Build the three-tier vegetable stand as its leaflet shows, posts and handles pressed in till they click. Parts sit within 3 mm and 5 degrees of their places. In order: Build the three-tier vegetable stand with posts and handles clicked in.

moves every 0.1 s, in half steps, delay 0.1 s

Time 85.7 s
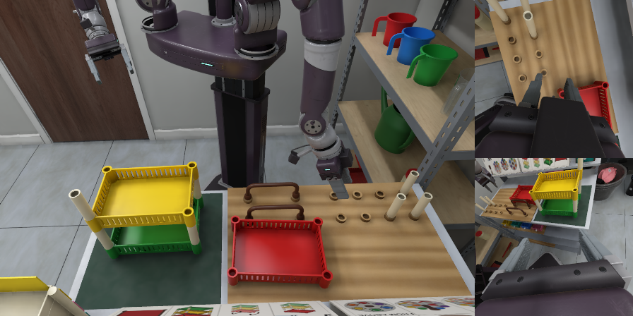C545 R402618461539559429409510459094e384515504 L571655370545587481463499407046e536536397

L611530517502478498500
L609530518500480498500
L607528518500484498500
L603526516500486498500
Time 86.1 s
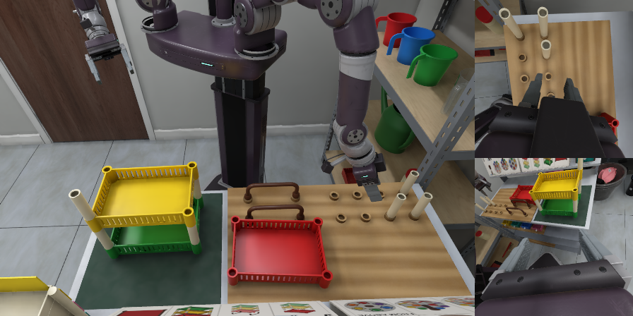C545 R402617461539559429409510459094e384515504 L591661373547587487476499403046e551545399

L580520513500488500500
L555514510500492500500
L529506505500496498500
hold
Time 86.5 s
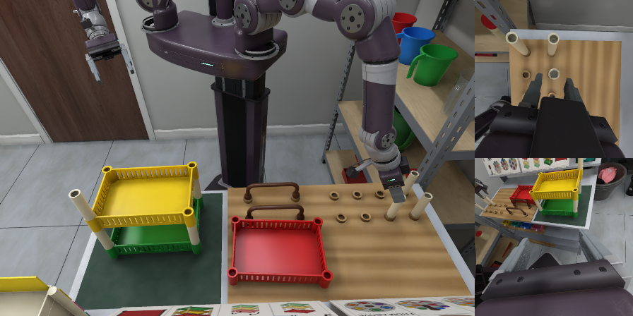C545 R402617461538559429409510459094e384515504 L609666376548587492484500401046e562552402

hold
hold
hold
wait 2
L496498502
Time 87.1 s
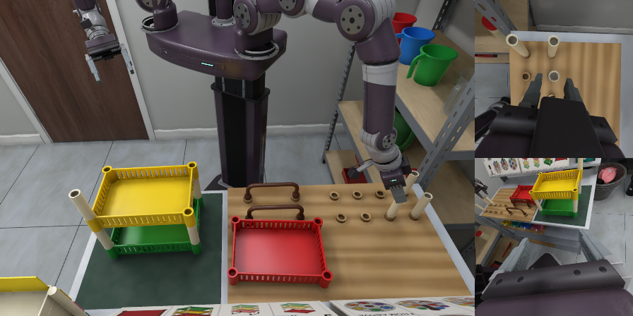C545 R402617461538559429409510459094e384515504 L610666376549587492485500401046e562553402

hold
hold
hold
L506508499
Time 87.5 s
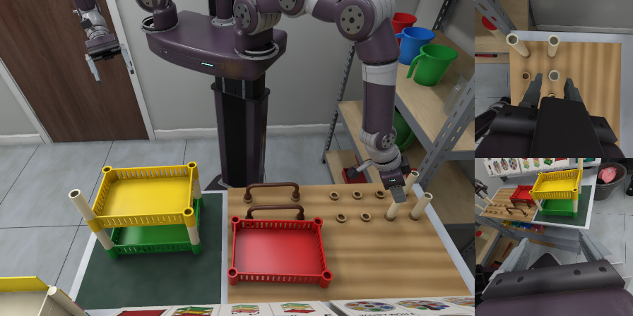C545 R402618461538559429409510459094e384515504 L610666376549587492485500401046e562552402

L512522499
L518532498
L520534498498500500500
L520530498
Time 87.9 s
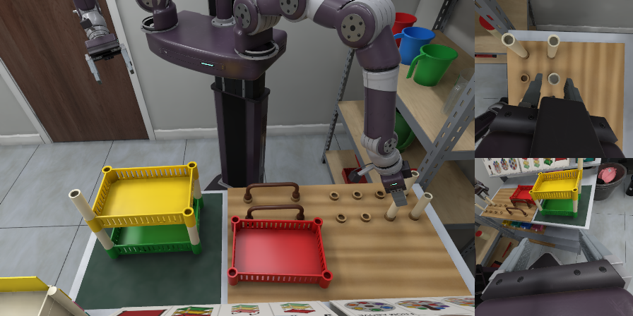C545 R402617461538559429409510459094e384515504 L612671375549587492485500401046e564557402

L516524498500502500460
L508514501500502500460
L502502500498500498473
hold
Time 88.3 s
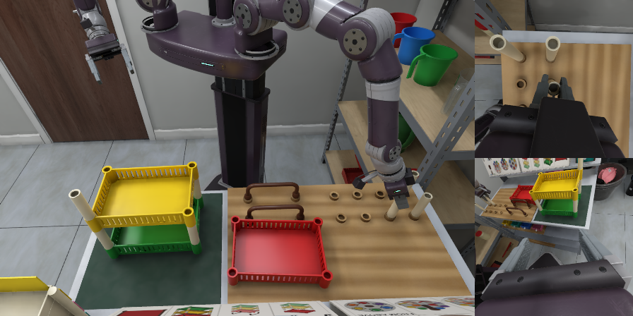C545 R402617461538559429409510459094e384515504 L615676375548587492484499401023e566563402

L500502500500500500500
hold
hold
L498480502
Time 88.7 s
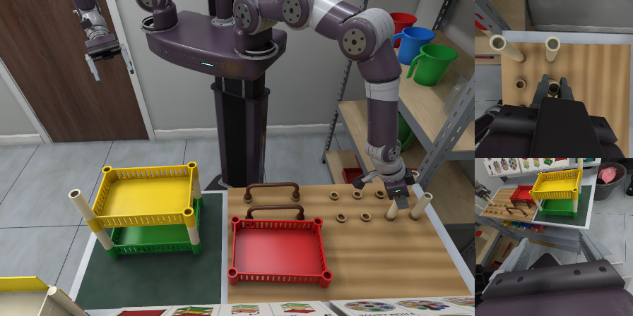C545 R402618461538559429409510459094e384515504 L615676375549587491484499401023e566563402

L494458501
L479438496500502500500
L459432495500506500500
L428438490500512500500
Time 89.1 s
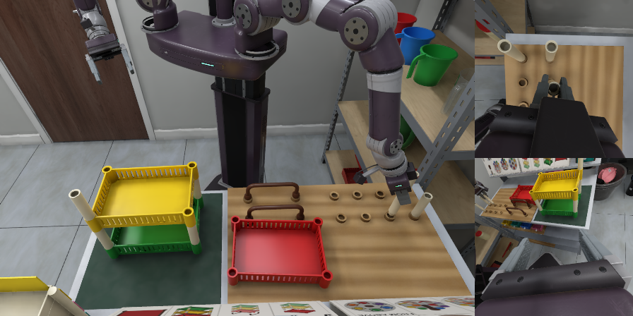C545 R402617461538559429409510459094e384515504 L614669374549587491483499401023e564556402

L406448485500514500500
L395458482502518500500
L393460482502522502500
L395460482500524502500
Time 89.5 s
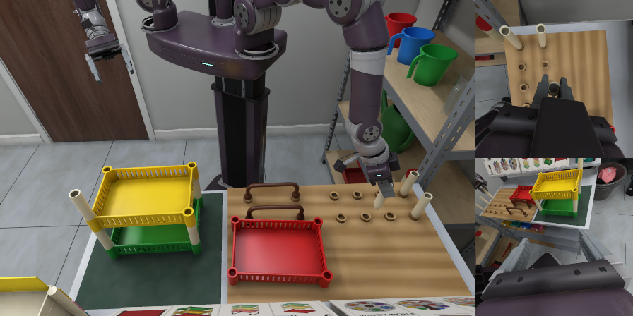C545 R402618461538559429409510459094e384515504 L596658371548587486473499404023e553543400

L393460482500526502500
L393462480500528502500
L393462480500530502500
L391464480500530502500
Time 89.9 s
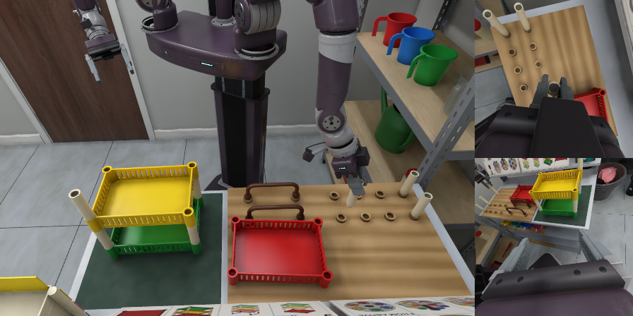C545 R402618461538559429409510459094e384515503 L573649367544587477455499411023e539533399

L391464480500532500500
L391466480500534500500
L391466480500534502500
L389468481500534502500
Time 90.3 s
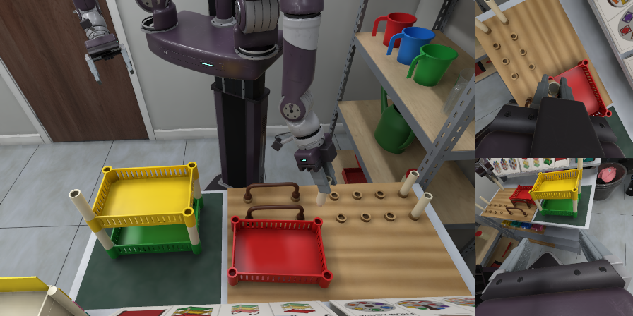C545 R402618461538559429409510459094e384515504 L550642362538587468436500423023e524525401

L391468480500536502500
L389468479500536502500
L389470481500534502500
L389472479500532502500
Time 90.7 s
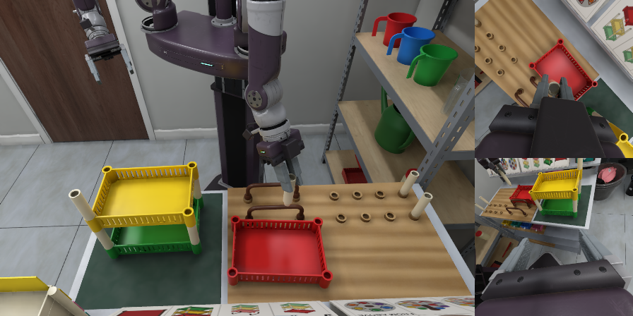C545 R402618461538559429409510459094e384515504 L527635358529587460419500442023e510519403

L389474481500532502500
L389474481498532502500
L389472481498530502500
L389474483500526502500
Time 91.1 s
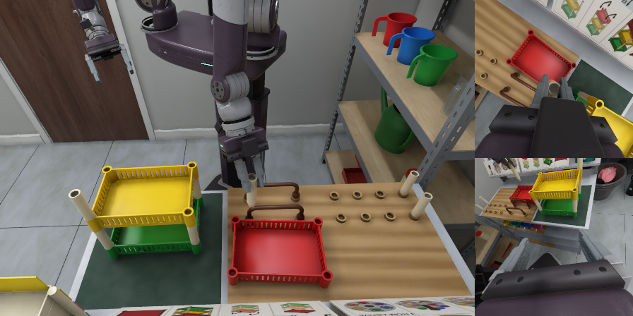C545 R402618461538559429409510459094e384515504 L503630354518587454408499462023e499515406

L391474482500524502500
L393474480500522500500
L397476482500520500500
L418482487500514502500
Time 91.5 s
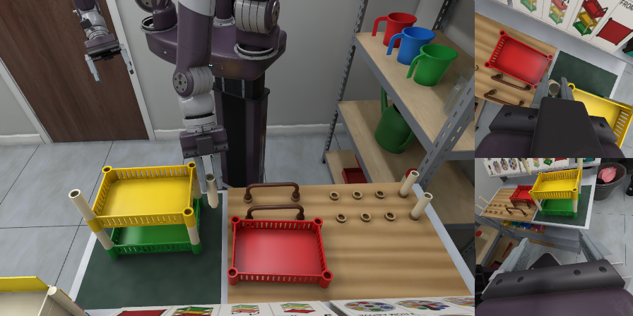C545 R402618461538559429409510459094e384515504 L479625350510587452402500478023e488514408

L443488493500510502500
L471494497
hold
L500496500
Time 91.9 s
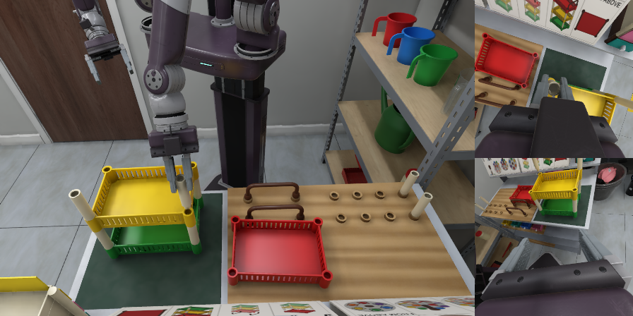C545 R401618461539559429409510459094e384515504 L466623348506587452401499486023e482514409

hold
hold
hold
hold
L504498502
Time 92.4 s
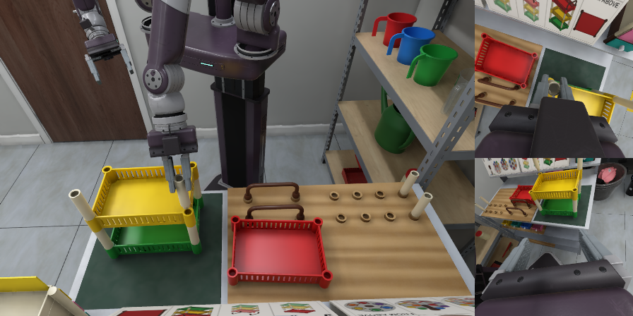C545 R401618461539559429409510459094e384515504 L465622348506587451401499486023e482514409

L506498501
hold
hold
hold
L502504502498500500500
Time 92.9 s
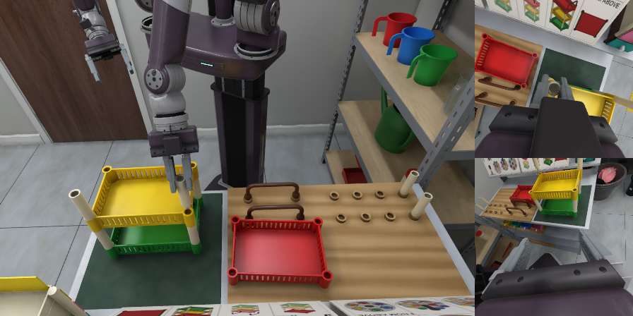C545 R402618461539559429409510459094e384515504 L466622348506587451401499486023e482514409

L502510500
L500514500
L502516502
L502518502
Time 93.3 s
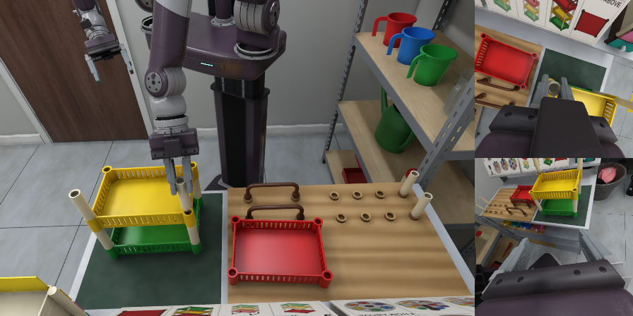C545 R402618461539559429409510459094e384515504 L466625348506587451401499486023e482516408

L502520502
L502520502
L502520502
L502520502
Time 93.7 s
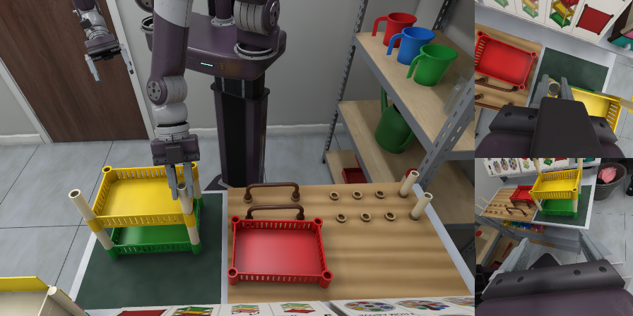C545 R402618461539559429409510459094e384515504 L466629348506587451401499486023e481519406

L500518502
L502524502
L502524500
L502518500
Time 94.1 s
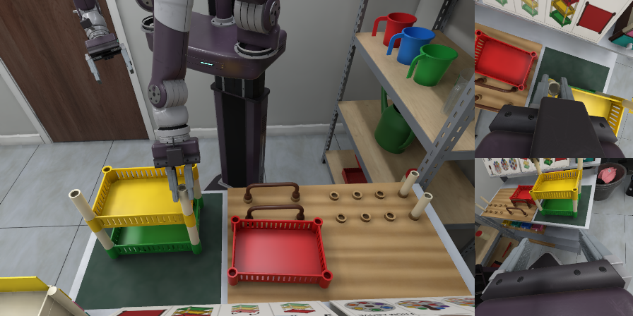C545 R402617462539558429409510459094e384515504 L466631348506586450401499486023e480520405

L502508500
L502500500
L502492502
hold
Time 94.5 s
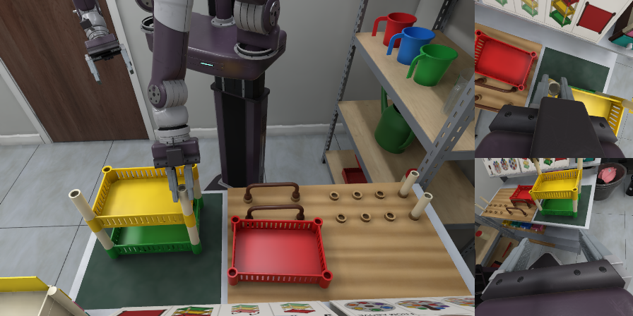C545 R402618461539559429409510459094e384515504 L466631348506587450401499486023e480520406

hold
hold
L502506502
L502518502
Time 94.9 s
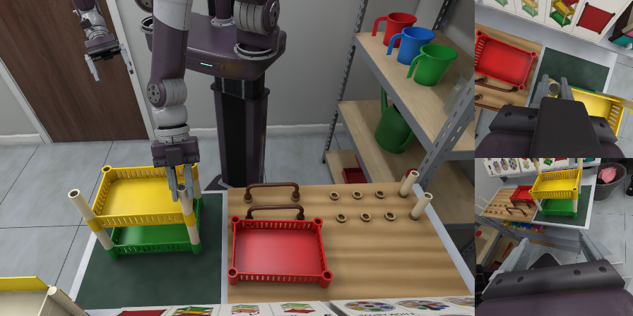C545 R401618461539559429409510459094e384515504 L466630348507587450401499486023e480519406

L502520502
L502524502
L504516502
L504506502502500502523
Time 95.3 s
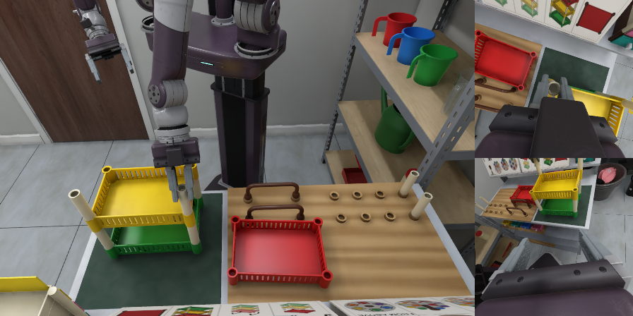C545 R402617462539558429409510459094e384515504 L466631348506586450401499486023e480520405

L504502502
L502500502502500500500
L502494502
hold
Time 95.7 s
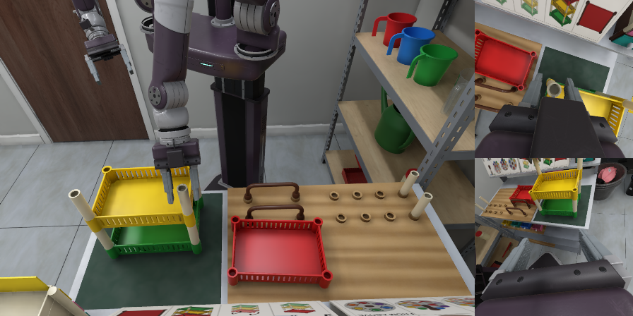C545 R401618461539559429409510459094e384515504 L466631347506587451401499486046e480520406

hold
hold
hold
hold
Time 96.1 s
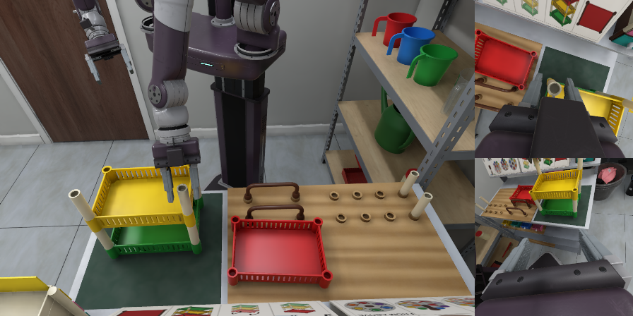C545 R402618461539559429409510459094e384515504 L466631348506587451401499486046e480520406

hold
hold
L501482512
L505464522
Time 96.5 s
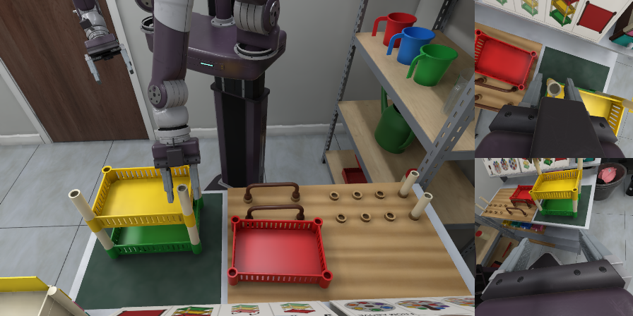C545 R402618461539559429409510459094e384515504 L466630348506587451401499486046e480520406

L517452528500498500500
L535450528500494500500
L567470524500490500500
L593496519500484500500
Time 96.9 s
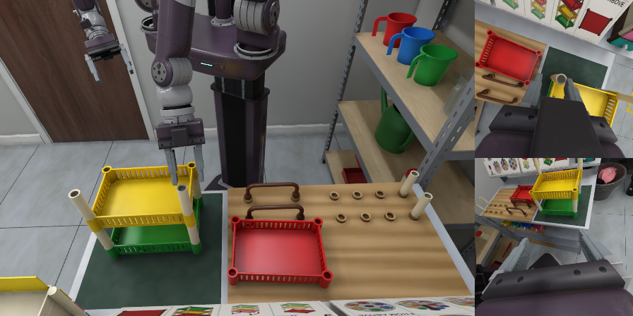C545 R401618461539558429409510459094e384515504 L471621353507587451401498483046e484512412

L605516518500480500500
L609526520500478498500
L609528522500476498500
L607526522500474500500
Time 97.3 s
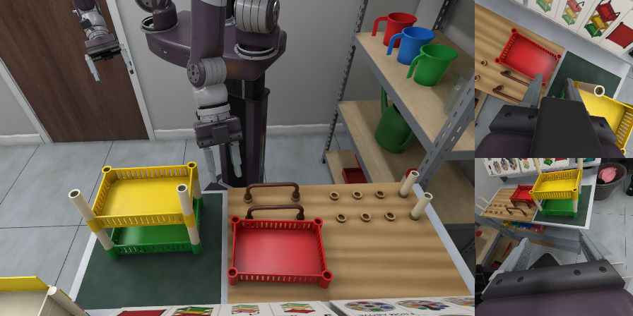C545 R402618461539559429409510459094e384515504 L493624357514587452405499470046e493510411

L607526524500472500500
L610528526500470498500
L610528526500468498500
L608528526500466498500
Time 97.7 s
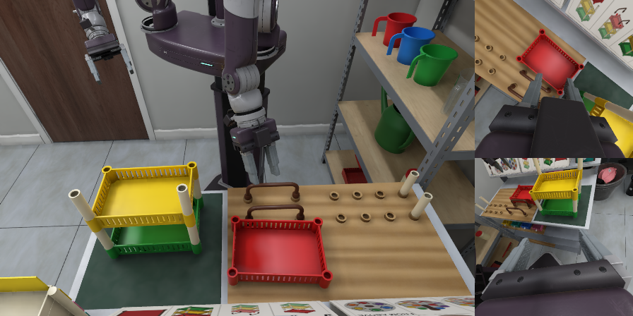C545 R402618461539558429409510459094e384515504 L516630361523587456413499451046e504514409

L608528528500466498500
L608528530500466498500
L608526530500464498500
L606526532500464498500
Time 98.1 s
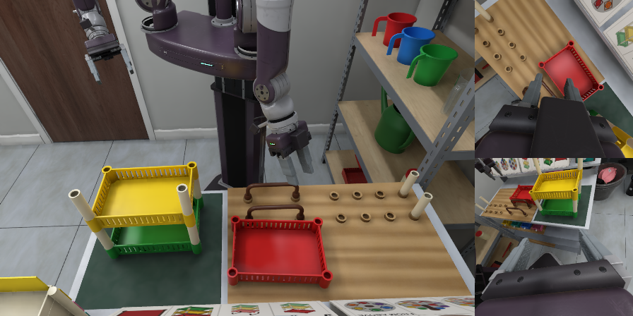C545 R402618461539559429409510459094e384515504 L539637366534587463428499431046e516518405

L606528532500464498500
L606528532500462498500
L604528532500464498500
L605528534500464498500
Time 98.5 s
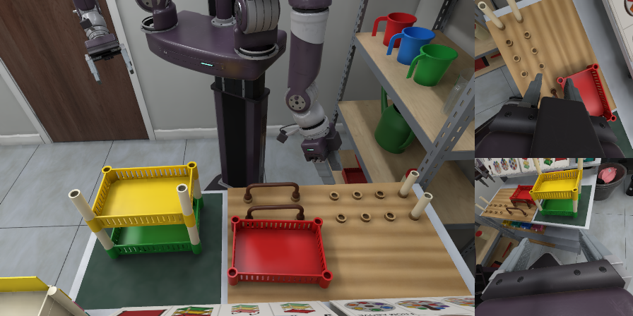C545 R402618461539559429409510459094e384515504 L561643373542587474448499414046e529524403

L603530536500466498500
L603530536500466498500
L601532537500468498500
L599532537500470498500
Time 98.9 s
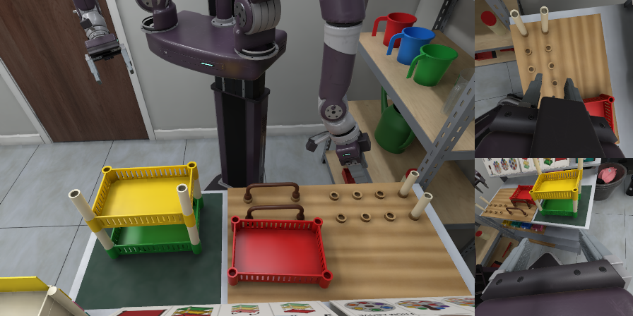C545 R402617461539559429409510459094e384515504 L583650380547587485471499404046e544531403

L599532537500472498500
L599532539500474498500
L597532539500476498500
L597534539500476498500
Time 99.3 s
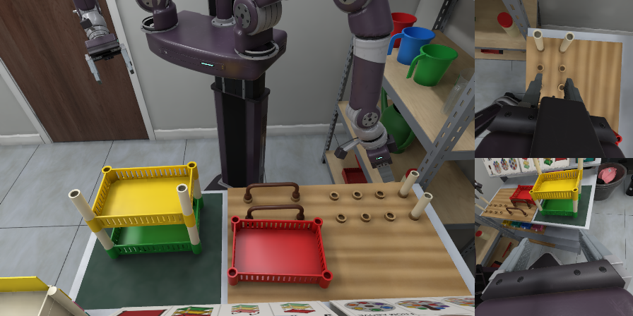C545 R402617461539559429409510459094e384515504 L602656386550587493488499401046e558540406

L595532539500480498500
L587530536500484498500
L570524528500488498500
L549516521500492498500
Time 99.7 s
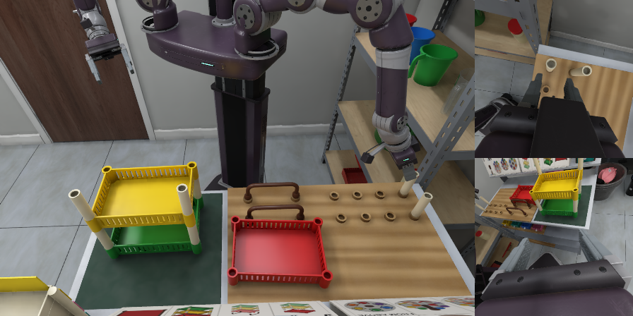C545 R402617461538559429409510459094e384515504 L624665395550587501504499400046e571550411

L523506511
L506498503500498500500
hold
hold
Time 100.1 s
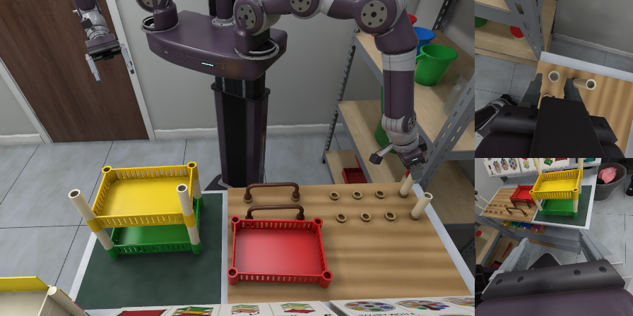C545 R402617461538559429409510459094e384515504 L628666397550587503507499400046e574554413

L506510501500500498500
L514522500
L518532502
L520534502
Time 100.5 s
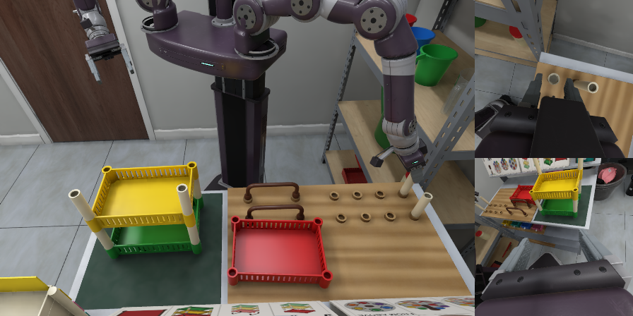C545 R402617461538559429409510459094e384515504 L631670397551586503507499400046e575557413

L518532502
L514522502500502498460
L506512501500502498460
L502502500500500500460
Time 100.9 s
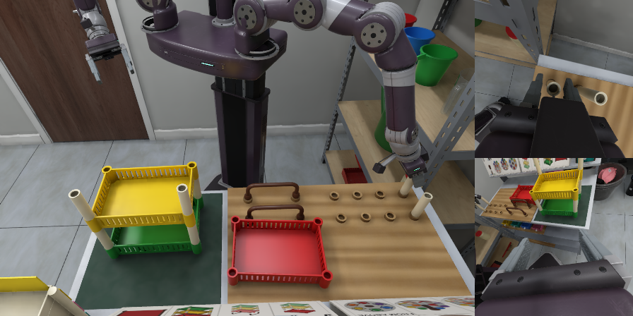C545 R402617461538559429409510459094e384515504 L634676397551586503506499400028e577565414

L500500500500500500490
L498500500500500500490
L498500500500500500490
hold
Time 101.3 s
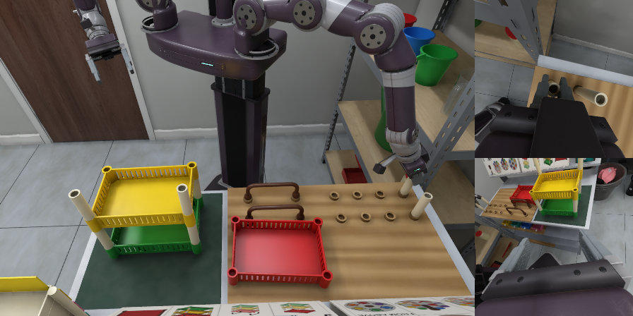C545 R402617461538559429409510459094e384515504 L634676397551586503507499400023e577565414

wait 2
L498478500
L494456499
L481442492500502500500
L462440484500506500500
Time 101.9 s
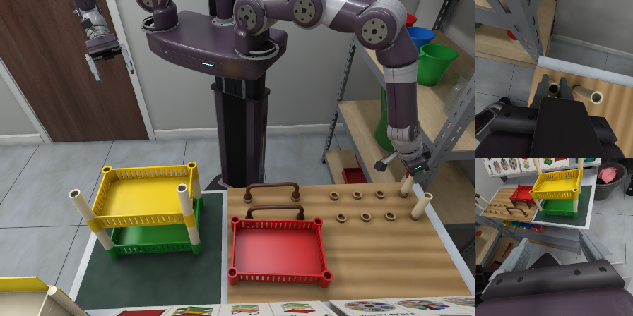C545 R402617461538559429409510459094e384515504 L634672396551586503506499400023e577561414

L436448471500510500500
L413462460500514500500
L402470455500516500500
L398472453500518502500
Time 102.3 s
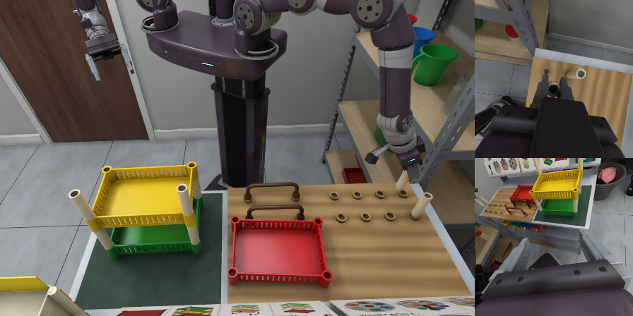C545 R402617461538559429409510459094e384515504 L622662390551586499499499400023e569549410

L396472456500520502500
L397472460500522500500
L397472462500524500500
L395472462500526502500
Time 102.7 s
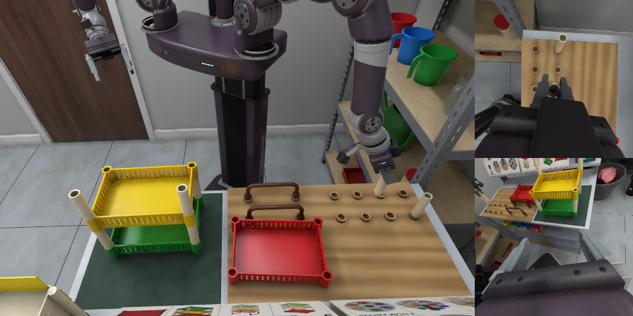C545 R402618461538559429409510459094e384515503 L600656381551586492485499401023e556540403

L393472464500528502500
L394472468500530502500
L392472470500530502500
L394472470500532502500
